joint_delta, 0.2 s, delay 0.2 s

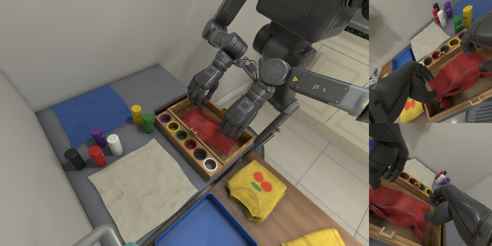R joints 22 10 -58 109 -11 -79 53, 407 46 105, 19 9 -98, 96 17 20, 29, tips 15 25 125, 21 69 125, 4 69 126, -13 70 122, -28 71 109. L joints 58 53 -87 123 32 -76 88, 383 183 105, -13 -8 -99, -98 -17 14, 29, tips 14 -25 124, 21 -69 126, 4 -69 126, -12 -69 122, -28 -71 109. Torso joints 397. Base. Camera 755 425 608, -37 -50 -78, -86 50 8

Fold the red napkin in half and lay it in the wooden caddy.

R516488510460530498484507t500497500i500503500m500503500r500503500l500503500 L498510505490507522495506t500503500i500497500m500497500r500497500l500497500 B500500500
